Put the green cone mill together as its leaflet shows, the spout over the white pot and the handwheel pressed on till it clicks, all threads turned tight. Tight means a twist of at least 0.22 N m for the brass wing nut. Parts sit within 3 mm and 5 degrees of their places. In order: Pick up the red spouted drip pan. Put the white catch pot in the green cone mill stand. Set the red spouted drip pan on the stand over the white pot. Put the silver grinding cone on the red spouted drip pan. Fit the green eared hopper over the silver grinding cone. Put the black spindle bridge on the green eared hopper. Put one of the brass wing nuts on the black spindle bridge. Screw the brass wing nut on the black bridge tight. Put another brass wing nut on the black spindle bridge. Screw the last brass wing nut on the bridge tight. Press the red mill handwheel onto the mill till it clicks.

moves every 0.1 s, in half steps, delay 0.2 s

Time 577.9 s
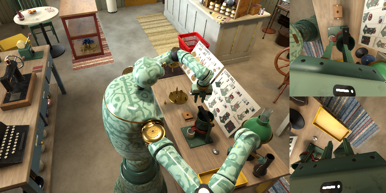C543 R596726364500600500459500409033e548687310 L570718468502599511600499495031e543670527

L436514592512506504500e427502600
L439528590514506503500
L442550583513506501500
L449570576513506501500
L456586565513506501500
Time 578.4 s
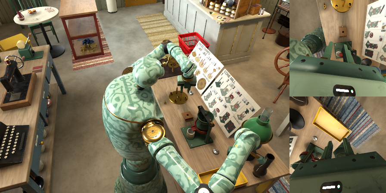C543 R596726364500600500459500409033e548687310 L553722492503598521599499490031e529672548

L462594556512506500500
L466598551512506500500
L467600548512506500500e433586551
L467600548512506500500e425590547
L468598550512504500500
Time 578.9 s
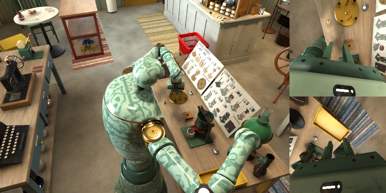C543 R596726364500600500459500409033e548687310 L542744509505595530599500484031e519690559

L468598550509504499500
L467598548509506499500
L466598546511506498500
L471586540511506498500
L484550523
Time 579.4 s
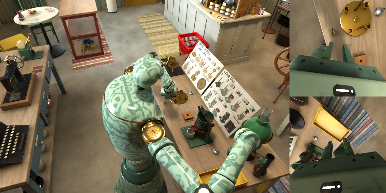C543 R596726364500600500459500409033e548687310 L533770522507592538598501480031e503709565

L496518505
hold
hold
hold
hold
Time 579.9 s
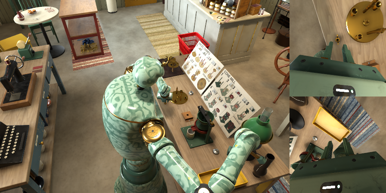C543 R596726364500600500459500409033e548687310 L529779527509591541598500478031e498712566

hold
L502500496
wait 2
L504534509500502500500
L507562522500504500500
L505562523500504500500
L505542516
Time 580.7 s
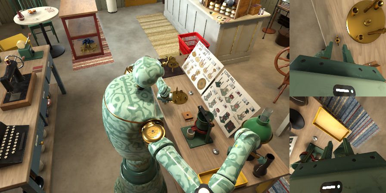C543 R596726364500600500459500409033e548687310 L530783528509591541597500477031e497713566

L504522507
hold
hold
L502502496
L502502496500500500469
hold
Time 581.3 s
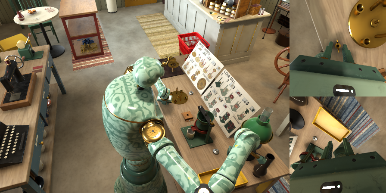C543 R596726364500600500459500409033e548687310 L530791532510591540597500476031e493716566

hold
hold
L502488492
L501460480
L510434467
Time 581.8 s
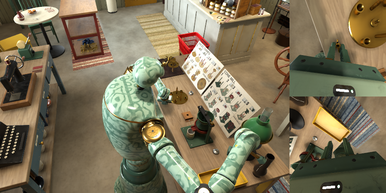C543 R596726364500600500459500409033e548687310 L530791531510591540597500476016e493716566

L524416463
L532408462
L535404463
L537406461
L537404461
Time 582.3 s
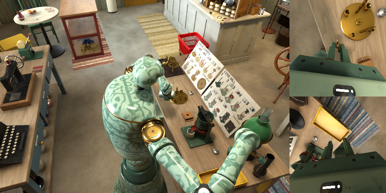C543 R596726364500600500459500409033e548687310 L534771524511591540597499475016e501710565

L535404463
L535404463
L535406463
L537406461
L544414454
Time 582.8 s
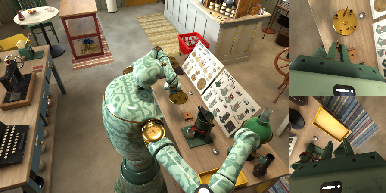C543 R596726364500600500459500409033e548687310 L542745515510591541597500476016e517691560

L554430443500500500500
L564454434e532450458
L572478427e538466452
L576496422e543490448
L577508421e544510447
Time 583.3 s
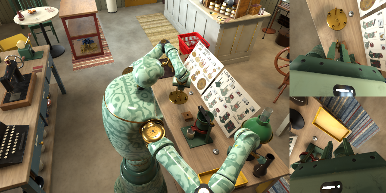C543 R596726364500600500459500409033e548687310 L557727500510591541597501476016e533670542

L576518422e542522444
L576524422e537526447
L576526422e533530448
L577528424e530538444
L562524441
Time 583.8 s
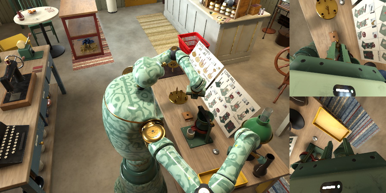C543 R596726364500600500459500409033e548687310 L573730481509591541597501476016e545673525

L532516469
hold
L504504499
hold
hold
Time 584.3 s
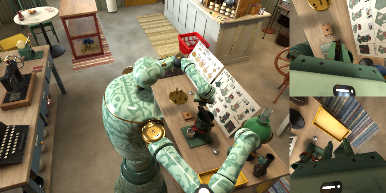C543 R596726364500600500459500409033e548687310 L582733472510591541597500476016e550679512

hold
hold
L504504499
hold
L506504498
hold
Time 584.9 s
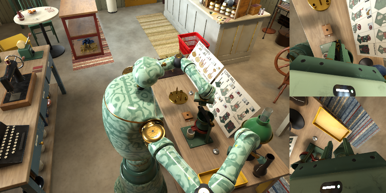C543 R596726364500600500459500409033e548687310 L582733472511591541597500476016e550679512

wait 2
L504506499
L504510499499500498500
L503514501497502499500
L503514501
L504514499
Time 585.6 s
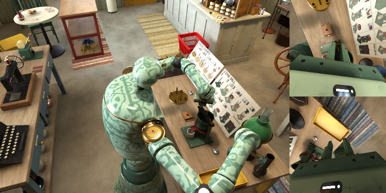C543 R596726364500600500459500409033e548687310 L582734472511591540597499475016e550680513

L504512499
L504512499
L504514499
R503504498 L503502498
hold
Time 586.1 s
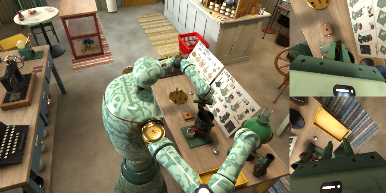C543 R596726364500600500459500409033e548687310 L582736473511591540597499475016e550682514

hold
hold
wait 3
L505502497
L506500494500502500500
L506504494
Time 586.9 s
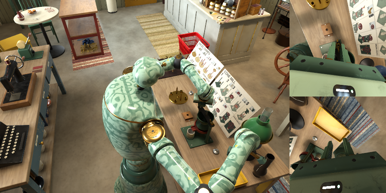C543 R596726364500600500459500409033e547687310 L582736473511591540597499475016e550682514

L504510495
L505514497
R503504498 L505502497
hold
hold
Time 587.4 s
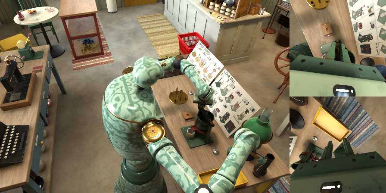C543 R596726364500600500459500409033e547687310 L582737472511591539597499474016e550682513

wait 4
L506504498
L506506498
L506508498
hold
hold
L506508498
hold
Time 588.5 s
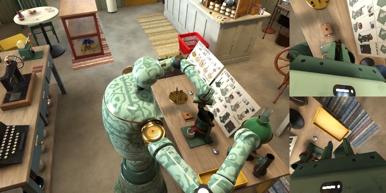C543 R595726364500600500459500409033e547687310 L582736472512591540597499474016e550682513

L505506497
L505506497
L505506497
L505506497
L505508497
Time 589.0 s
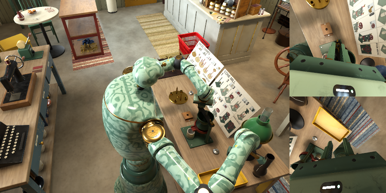C543 R596726364500600500459500409033e547687310 L582737472512591539597499474016e551683514

L505508497
L505508497
L505506497
L505508497501500502500
hold
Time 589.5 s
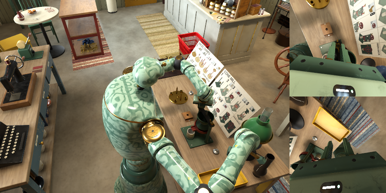C543 R596726364500600500459500409033e547687310 L582738472511591540597499474016e551683513

L504510499
L504508499
hold
hold
hold
R503504498 L503502498
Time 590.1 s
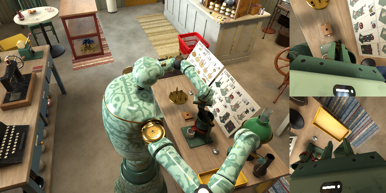C543 R596726364500600500459500409033e547687310 L582738472511591540597500474016e551683513

hold
hold
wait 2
L503504498500500500510
hold
hold
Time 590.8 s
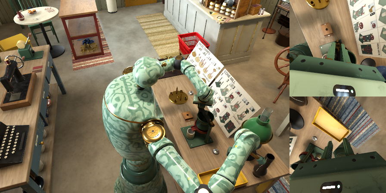C543 R596727364500600500459500409033e547687310 L582738472511591540597500474016e551683513

L506502498
L506496498492500503500
L505484497478500507500
L506478498468500509500
L506480498466500510500
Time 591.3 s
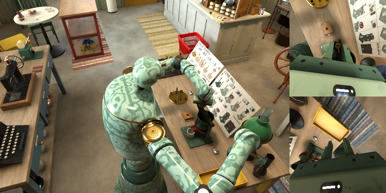C543 R595727364500600500459500409033e547687310 L582737472509594534597500474026e550683516

L513490498466500510500
L531498499464500511500
L534502501471500507500
L522504500485500503500
hold
